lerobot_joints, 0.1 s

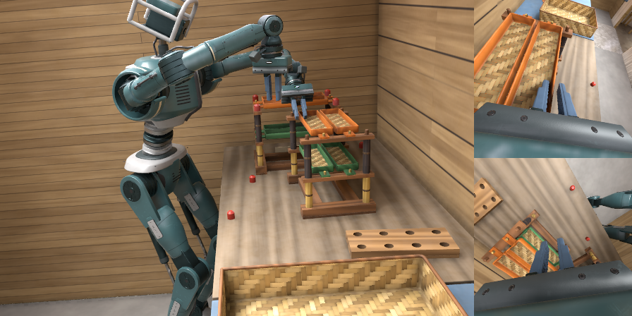R joints 113 29 -90 73 -73 106 -44, 521 -170 1177, 0 0 -100, -100 0 0, 18. L joints 102 38 -103 99 102 -32 -5, 544 11 1074, 36 -70 -62, -89 -46 0, 18. Torso joints 411. Base. Camera 1066 -1546 1478, -42 85 -31, 90 42 -8
{"right_j1.pos": 113.0, "right_j2.pos": 29.2, "right_j3.pos": -90.2, "right_j4.pos": 72.7, "right_j5.pos": -73.5, "right_j6.pos": 106.2, "right_j7.pos": -44.0, "right_grip.pos": 16, "left_j1.pos": 101.9, "left_j2.pos": 37.9, "left_j3.pos": -102.6, "left_j4.pos": 99.3, "left_j5.pos": 102.3, "left_j6.pos": -31.7, "left_j7.pos": -4.8, "left_grip.pos": 16, "t1.pos": 410.7, "forward.pos": 0.0, "left.pos": 0.0, "turn_left.pos": 0.0}

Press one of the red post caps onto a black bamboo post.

{"right_j1.pos": 112.9, "right_j2.pos": 29.2, "right_j3.pos": -90.2, "right_j4.pos": 73.0, "right_j5.pos": -73.5, "right_j6.pos": 106.1, "right_j7.pos": -43.8, "right_grip.pos": 16, "left_j1.pos": 102.0, "left_j2.pos": 37.9, "left_j3.pos": -102.5, "left_j4.pos": 99.3, "left_j5.pos": 102.4, "left_j6.pos": -31.9, "left_j7.pos": -4.8, "left_grip.pos": 18, "t1.pos": 410.7, "forward.pos": 0.0, "left.pos": -0.1, "turn_left.pos": 0.0}
